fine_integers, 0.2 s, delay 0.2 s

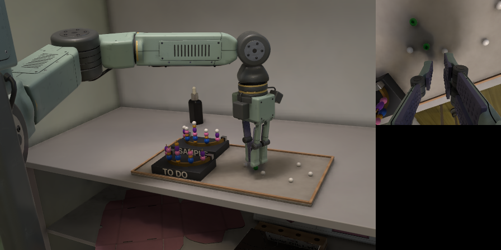R 716 -285 57, 0 1 -100, -62 -79 0, 17. Base. Camera -147 -409 431, 90 29 -32, 28 -96 -8
71564,-28458,5731,-29640,10228,80,1674,0,0,0

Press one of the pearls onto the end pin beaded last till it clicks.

71593,-29858,4466,-29660,10275,-24,1673,-7,4,1
